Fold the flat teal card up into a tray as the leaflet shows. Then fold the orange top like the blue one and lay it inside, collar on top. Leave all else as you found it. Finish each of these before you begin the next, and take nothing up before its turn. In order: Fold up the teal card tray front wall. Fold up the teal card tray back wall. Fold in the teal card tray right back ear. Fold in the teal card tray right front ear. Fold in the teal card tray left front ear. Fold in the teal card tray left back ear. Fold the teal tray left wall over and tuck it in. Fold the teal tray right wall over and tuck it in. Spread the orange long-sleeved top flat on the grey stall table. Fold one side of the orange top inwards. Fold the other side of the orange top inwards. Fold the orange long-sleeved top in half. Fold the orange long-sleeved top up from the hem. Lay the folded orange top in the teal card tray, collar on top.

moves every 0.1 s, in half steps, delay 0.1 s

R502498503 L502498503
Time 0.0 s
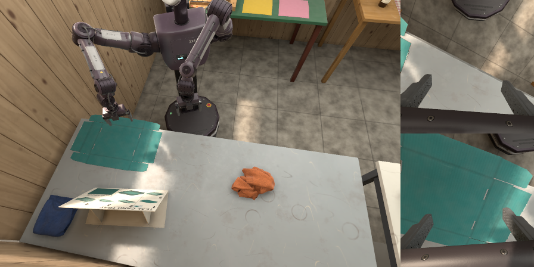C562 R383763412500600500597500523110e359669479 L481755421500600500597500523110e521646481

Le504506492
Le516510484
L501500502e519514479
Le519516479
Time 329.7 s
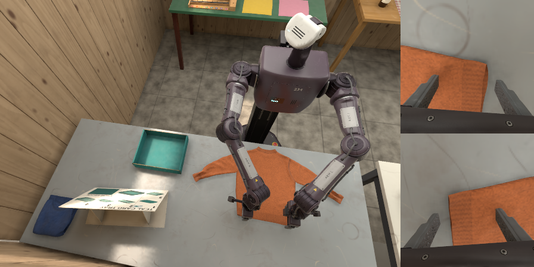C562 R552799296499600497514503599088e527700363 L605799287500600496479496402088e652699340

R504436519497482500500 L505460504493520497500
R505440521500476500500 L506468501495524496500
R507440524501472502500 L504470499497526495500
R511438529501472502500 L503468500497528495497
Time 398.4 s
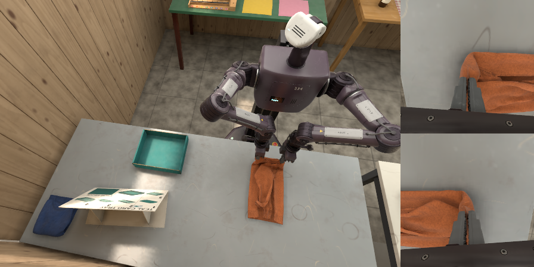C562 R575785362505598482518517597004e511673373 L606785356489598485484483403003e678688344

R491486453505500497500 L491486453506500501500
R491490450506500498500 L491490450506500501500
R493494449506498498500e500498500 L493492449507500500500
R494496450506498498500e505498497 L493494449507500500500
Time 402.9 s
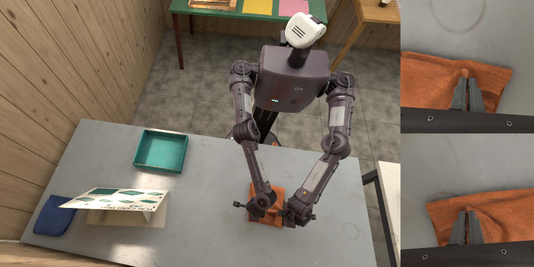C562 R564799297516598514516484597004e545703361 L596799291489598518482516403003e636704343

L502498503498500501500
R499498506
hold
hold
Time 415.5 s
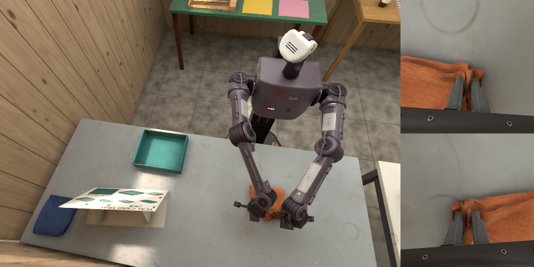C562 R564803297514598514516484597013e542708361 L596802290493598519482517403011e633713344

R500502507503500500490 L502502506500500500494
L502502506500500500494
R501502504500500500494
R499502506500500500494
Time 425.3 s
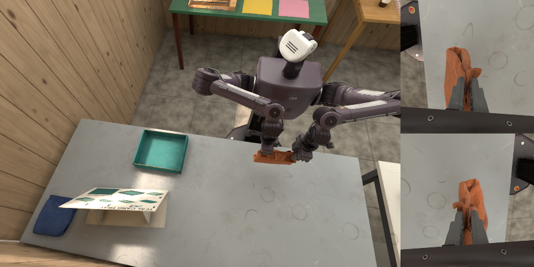C562 R573742354510600498518500598011e503665397 L605742346490599502483500401008e685664366

hold
hold
B500499500
B500494500
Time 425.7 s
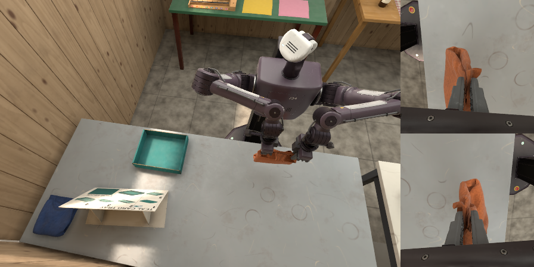C562 R573742354510600498518500598011e503665397 L605742346490599502483500401008e685664366

B499487500
B498481500
B497475500
B497469500
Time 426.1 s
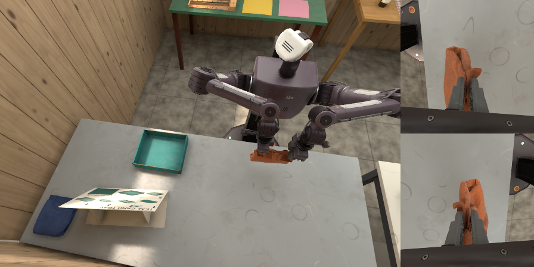C562 R567742355510600498518500598011e498665399 L599742348490599502483500401008e680664367

B497463500
B496458500
B496453500
B496449500
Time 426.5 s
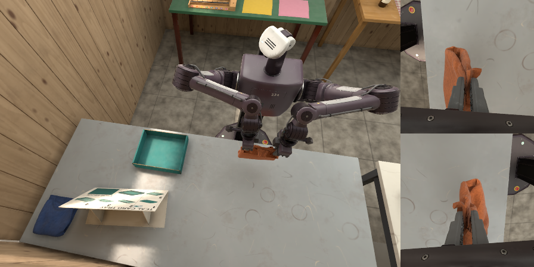C562 R550742360510600498518500598011e483665403 L582742353490599502483500401008e664664372

B495445500
B494441500
B494438500
B495436500
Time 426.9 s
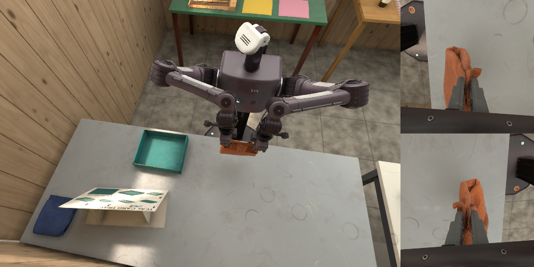C562 R526742367510600498518500598011e459665410 L558742360490599502483500401008e641664378

B495435500
B494433500
B494433500
B494434500
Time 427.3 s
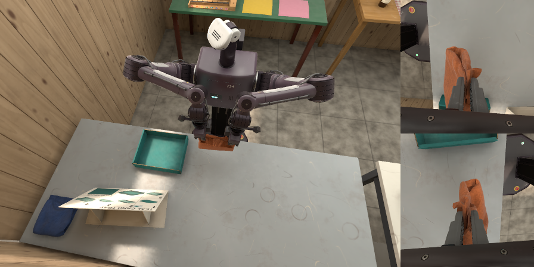C562 R497742375510600498518500598011e431665418 L529742367490599502483500401008e613664386

B494434500
B494436500
B494438500
B494440500
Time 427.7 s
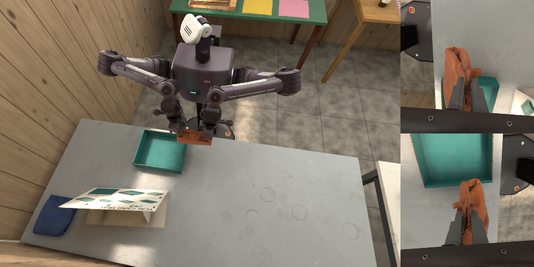C562 R468742383510599498518500598011e403665426 L501742376490599502483500401008e584664394

B495443500
B496447500
B496451500
B496456500
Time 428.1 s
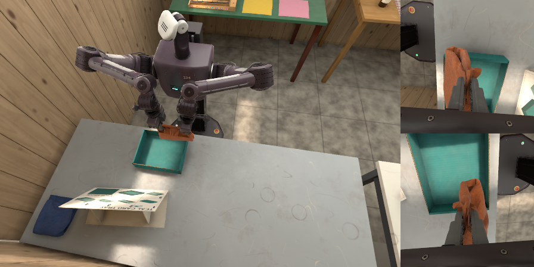C562 R444742390510599498518500598011e378665433 L476742382490599502483500401008e559664401

B496461500
B497467500
B498473500
B498479500
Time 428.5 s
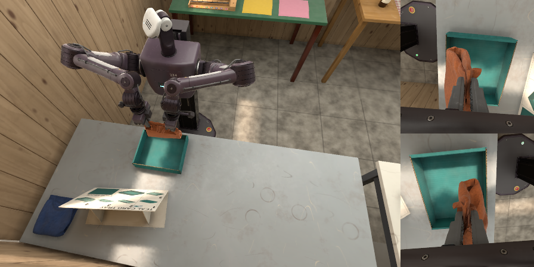C562 R428742394510599498518500598011e361665438 L460742387490600502483500401008e542664406

B498485501
B499491500
hold
hold
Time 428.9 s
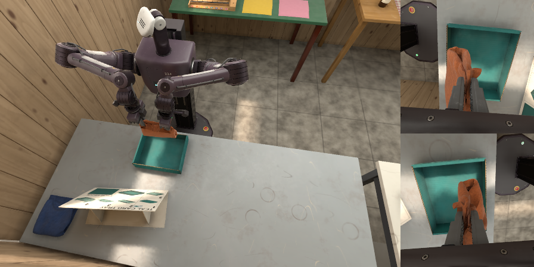C562 R422742396510599498518500598011e354665440 L455742389490599502483500401008e535664408

hold
hold
hold
hold
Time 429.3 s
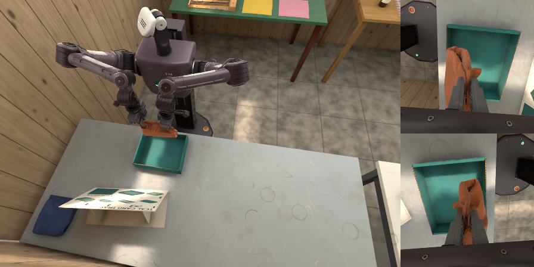C562 R423742396510600498518500598011e354665440 L456742388490599502483500401008e535664408

hold
hold
hold
hold
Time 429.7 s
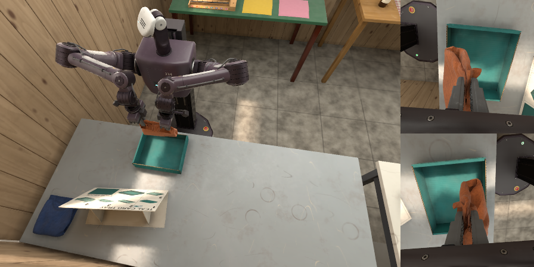C562 R423742396510600498518500598011e354665440 L455742389490599502483500401008e535664408

hold
hold
hold
hold
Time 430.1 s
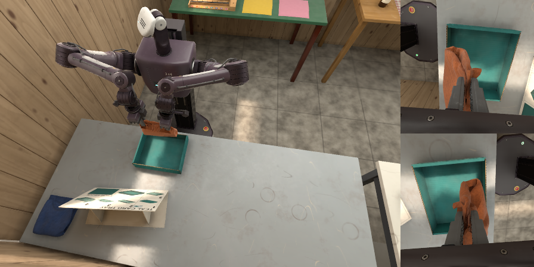C562 R423742396510600498518500598011e354665440 L455742389490599502483500401008e535664408

hold
hold
R499510496 L499510496
R497520490 L496520488
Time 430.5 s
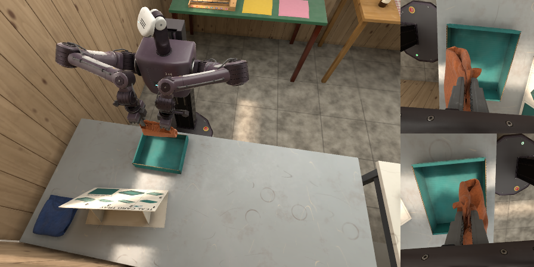C562 R423742396510600498518500598011e354665440 L455742388490599502483500401008e535664408

R498526487 L498526487
R497526490 L499526491
R499526496499500498500 L499526496
R501526502 L501528502
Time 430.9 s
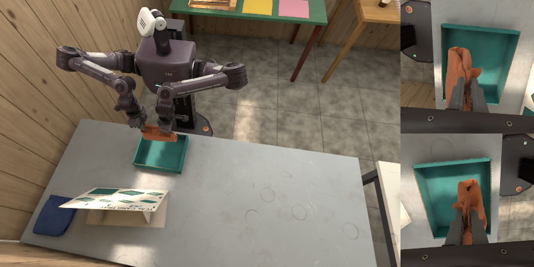C562 R422748393510599498518500598011e354667437 L455748385490599502483500401008e534666405

R499528506 L502530506
R500532507 L502532506
R502534506 L502532506
R501534509 L501534509e496510491
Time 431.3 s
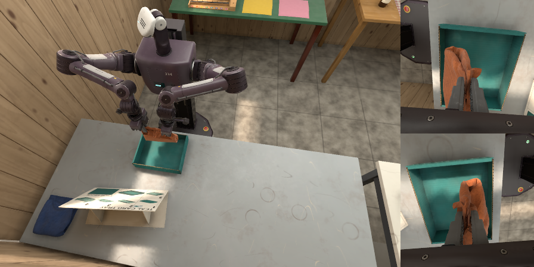C562 R423755393510599498518500598011e353670434 L455755386490599502483500401008e533669403

R502534513502498499500e500510490 L502534513500500500500e496510491
R503532515 L503532515e496512488
R502532513503500500500 L502534513502500499500e495514486
R501534509 L501534509503500500500e494516487
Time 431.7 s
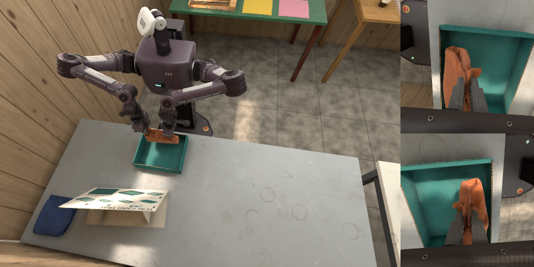C562 R423763395511599499517499599011e353673432 L455763388490599502483501401008e533672401

R500534500502500499500 L500532500503500500500
R497530492502500499500 L500530490502500499500
R496528488 L498530487502500499500
R496526483502500499500 L497526485503500500500
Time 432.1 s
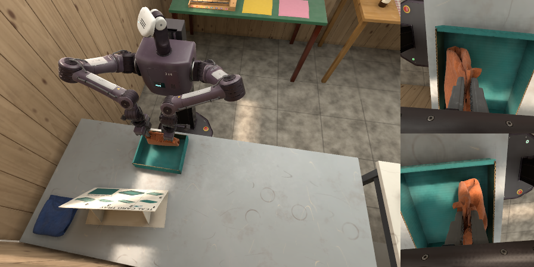C562 R423770395511599501517497598011e353676429 L455770387491599505483503402008e531675398

R497524482503500500500 L497524482
R497522482503498500500 L497522482502500499500
R497520482 L497520482502500499500
R496516481502500499500 L496516481502500499500
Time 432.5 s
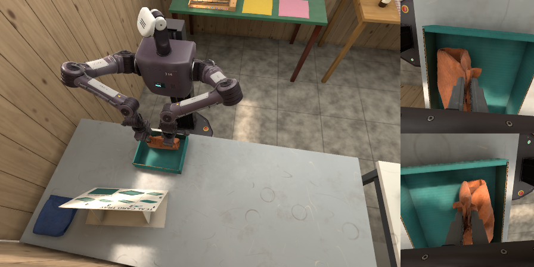C562 R422776390511599503517495598011e355680425 L454776383491599507482505402008e529678395

R496516481 L496516481502500499500
R496514483502500499500 L497514482503500500500
R497508490 L499508488
hold
